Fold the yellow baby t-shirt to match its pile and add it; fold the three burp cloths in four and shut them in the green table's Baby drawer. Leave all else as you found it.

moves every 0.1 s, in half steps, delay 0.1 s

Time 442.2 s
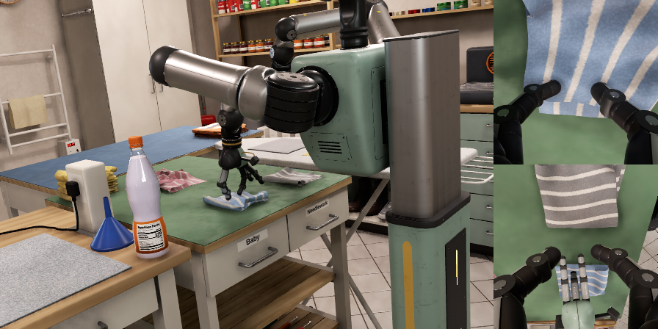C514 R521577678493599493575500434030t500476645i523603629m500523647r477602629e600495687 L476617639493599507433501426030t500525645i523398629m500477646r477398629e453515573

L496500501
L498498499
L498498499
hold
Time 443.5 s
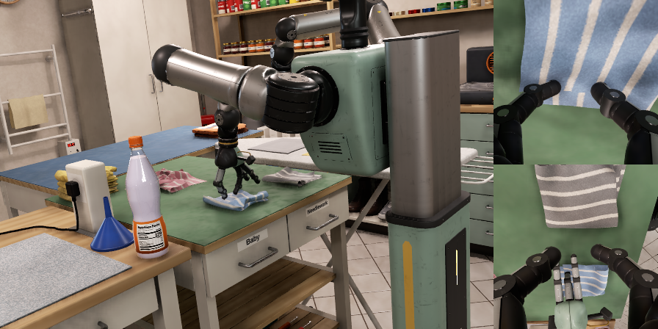C514 R521577678493599493575500434030t500476645i523603629m500523647r477602629e600495687 L473616641492599507434500425030t500525645i523398629m500477646r477398629e454514574

L496486499
L497484497
L497484497
L499486496
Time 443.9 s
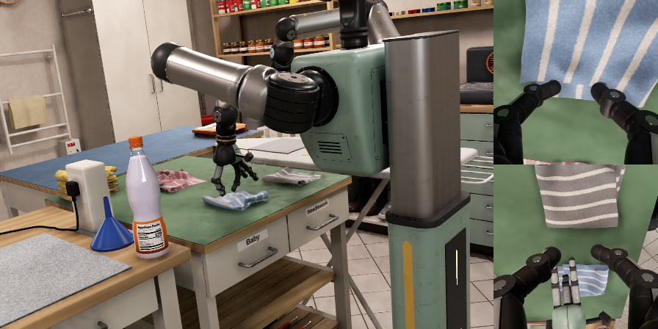C514 R521577678493599493575500434030t500476645i523603629m500523647r477602629e600495687 L472614642492599507434500425030t500525645i523398629m500477646r477398629e454512573

L499488496
hold
L499496498
hold
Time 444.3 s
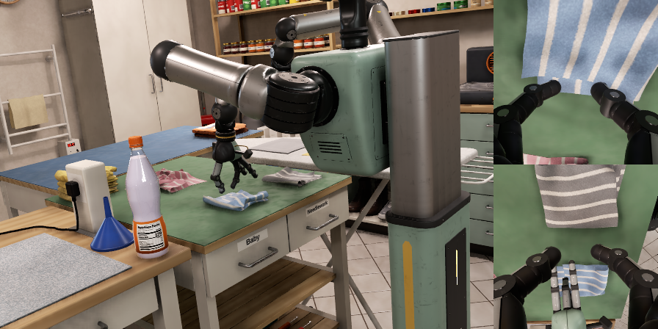C514 R521577678493599493575500434030t500476645i523603629m500523647r477602629e600495687 L472612641492599507434500425030t500525645i523398629m500477646r477398629e454511573

hold
L498494493500508500500t500499500m500501500
L495486488500516500500t500496499i500501501m500504499r500501501
L490480485500524500500t500499500i500499500m500501500r500500499
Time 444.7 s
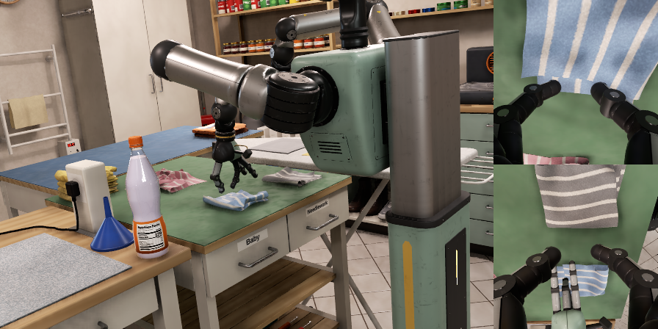C514 R521577678493599493575500434030t500476645i523603629m500523647r477602629e600495687 L472611641492599507432500427030t500525645i523398629m500477646r477398629e454511572

L489476482500530500500
L489474482500530500500r500499499
L489474482501530498500
L489478480501532498500r500500501e491480472
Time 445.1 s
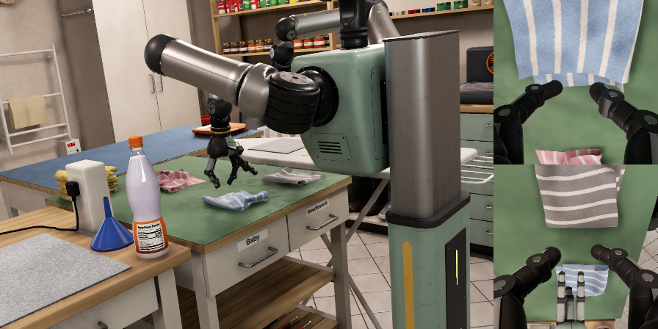C514 R521577678493599493575500434030t500476645i523603629m500523647r477602629e600495687 L469606638494599509417500444027t500523645i523398630m500479646r477397629e451506566

L489480480502532501500r500500501
L492482479500532500500
L490484478500532500500
L490488478500532500500
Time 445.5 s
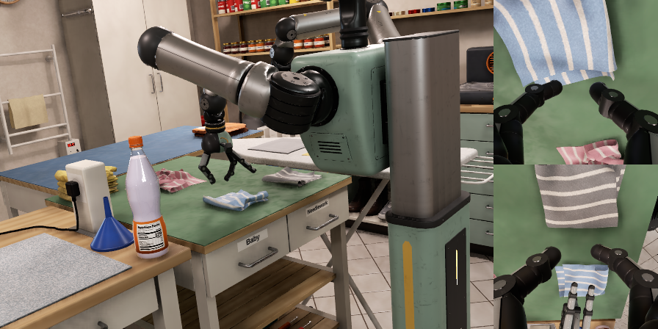C514 R521577678493599493575500434030t500476645i523603629m500523647r477602629e600495687 L467602634497599510406500467027t500523645i523399630m500479646r477398630e449502559

L489492480500532500500
L490494478501530504500r500498498
L492498477503528511500
L494498477504526516500e503482488
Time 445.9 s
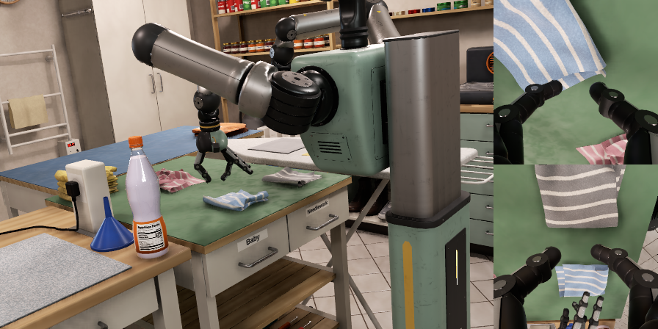C514 R521577678493599493575500434030t500476645i523603629m500523647r477602629e600495687 L465600630497599511401498490027t500523645i523399630m500479646r477399631e448500555

L494498477504526516500
L494498477504528516500
L492500477504528516500
L493500475504526516500
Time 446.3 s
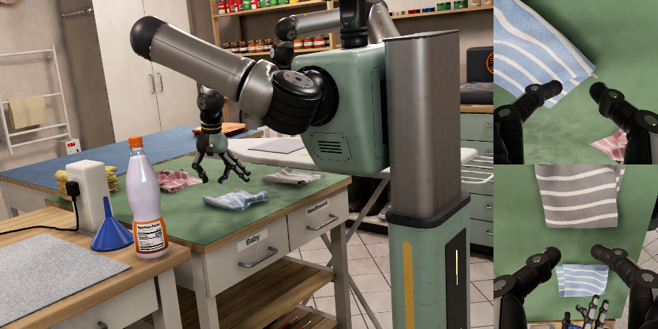C514 R521577678493599493575500434030t500476645i523603629m500523647r477602629e600495687 L463600626488598515401487508027t500523645i523399630m500479646r477399631e449497552

L495498474504526516500
L497498474504528516500
L497500474504528516500
L496500472504526516500e500490479
